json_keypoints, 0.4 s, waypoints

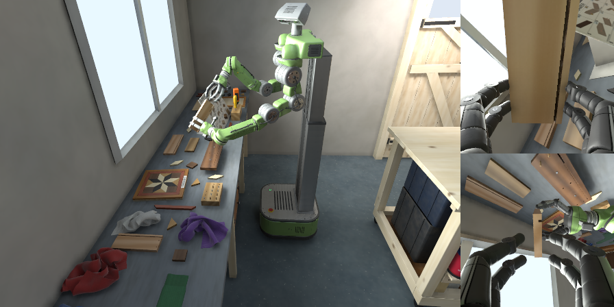R 540 123 1165, 49 50 -71, -71 71 0, 34, tips 19 -25 147, 18 25 147, -18 25 146, -18 -25 147. L 621 216 1030, 70 -71 0, -50 -49 -71, 73, tips 18 45 147, 18 -44 146, -18 -44 146, -18 45 147. Base. Camera 221 1730 1729, 12 -85 -51, -99 -11 -5
{"right": {"points": [480.7, 63.4, 1250.3, 559.0, 104.2, 1164.7, 521.0, 142.1, 1164.8], "thumb": [18.8, -24.9, 146.7], "index": [18.4, 24.8, 146.6], "middle": [-18.4, 24.7, 146.3], "ring": [-18.4, -24.8, 146.7]}, "left": {"points": [536.4, 301.5, 1030.3, 597.3, 193.2, 996.9, 644.1, 239.0, 1062.6], "thumb": [17.6, 45.1, 146.6], "index": [18.4, -43.7, 146.4], "middle": [-18.4, -43.8, 146.4], "ring": [-18.4, 44.9, 146.6]}, "base": [0.0, 0.0, 0.000]}

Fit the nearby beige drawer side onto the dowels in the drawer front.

{"right": {"points": [536.3, 121.9, 1163.1, 616.3, 162.3, 1078.7, 578.2, 200.9, 1078.6], "thumb": [18.7, -24.8, 146.1], "index": [18.4, 25.2, 146.1], "middle": [-18.4, 25.0, 146.4], "ring": [-18.4, -25.1, 146.2]}, "left": {"points": [537.1, 301.5, 1030.6, 601.7, 196.8, 1002.6, 641.1, 235.3, 1057.6], "thumb": [17.8, 6.0, 136.6], "index": [19.4, 12.2, 125.4], "middle": [-17.4, 12.2, 125.4], "ring": [-17.4, -13.0, 124.6]}, "base": [0.1, 0.1, 0.000]}
